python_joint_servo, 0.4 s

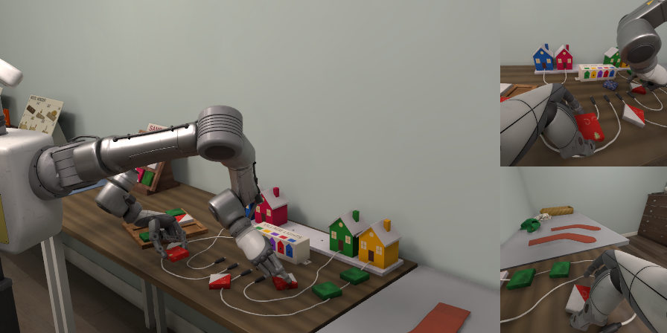R joints 85 101 -124 114 -126 84 19, 341 -667 43, 37 -48 -80, -81 -58 -2, 51, tips 11 5 134, 17 97 136, 7 47 80, -11 44 71. L joints 77 -1 -79 105 -152 69 -59, 315 -340 58, -23 -57 -79, -94 33 3, 33, tips 13 -16 134, 16 -83 135, 7 -48 68, -11 -46 60. Torso joints 660. Base. Camera -885 -1223 745, 85 44 -29, 45 -89 -5
right.servo_j([1.481, 1.759, -2.160, 1.993, -2.197, 1.474, 0.324])
right.gripper.move(0.051)
right.move_thumb(0.011, 0.005, 0.134)
right.move_index(0.017, 0.097, 0.136)
right.move_middle(0.007, 0.047, 0.080)
right.move_ring(-0.011, 0.044, 0.071)
left.servo_j([1.350, -0.023, -1.372, 1.828, -2.646, 1.205, -1.029])
left.gripper.move(0.033)
left.move_thumb(0.013, -0.016, 0.134)
left.move_index(0.016, -0.083, 0.135)
left.move_middle(0.007, -0.048, 0.068)
left.move_ring(-0.011, -0.046, 0.060)
torso.move(0.660)
base.move(0.000, 0.000, 0.000)

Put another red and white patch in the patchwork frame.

right.servo_j([1.484, 1.763, -2.159, 1.995, -2.197, 1.476, 0.319])
right.gripper.move(0.052)
right.move_thumb(0.012, 0.005, 0.134)
left.servo_j([1.364, 0.033, -1.335, 1.924, -2.678, 1.481, -0.820])
left.gripper.move(0.018)
left.move_thumb(0.014, -0.031, 0.132)
left.move_index(0.018, -0.068, 0.133)
torso.move(0.659)
